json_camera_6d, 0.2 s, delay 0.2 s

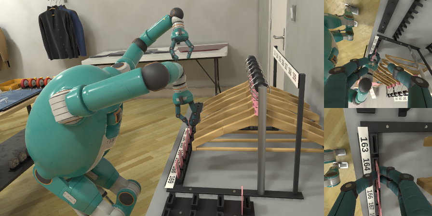R 121 59 1267, 27 92 29, 94 -18 -29, 0, tips 0 -8 145, 12 7 146, -12 8 147. L 102 -255 1419, 11 97 -23, 99 -11 2, 42, tips 0 30 145, 12 -29 147, -12 -29 146. Base. Camera 547, -10 -94 -33
{"right": {"position": [0.121, 0.059, 1.267], "rotation": [0.217, -0.354, 0.910, 0.938, -0.183, -0.295], "gripper": 0.000, "thumb": [0.000, -0.008, 0.145], "index": [0.012, 0.007, 0.146], "middle": [-0.012, 0.008, 0.147]}, "left": {"position": [0.102, -0.255, 1.419], "rotation": [0.002, 0.234, 0.972, 0.994, -0.107, 0.024], "gripper": 0.042, "thumb": [0.000, 0.030, 0.145], "index": [0.012, -0.029, 0.147], "middle": [-0.012, -0.029, 0.146]}, "base": [0.000, 0.000, 0.000]}

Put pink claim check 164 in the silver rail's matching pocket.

{"right": {"position": [0.124, 0.080, 1.273], "rotation": [0.216, -0.353, 0.910, 0.937, -0.188, -0.295], "gripper": 0.000, "thumb": [0.000, 0.003, 0.140], "index": [0.012, -0.001, 0.143], "middle": [-0.012, -0.001, 0.143]}, "left": {"position": [0.102, -0.255, 1.419], "rotation": [0.002, 0.234, 0.972, 0.994, -0.107, 0.024], "gripper": 0.041, "thumb": [0.000, 0.030, 0.145], "index": [0.012, -0.028, 0.147], "middle": [-0.012, -0.029, 0.146]}, "base": [0.000, 0.000, 0.000]}
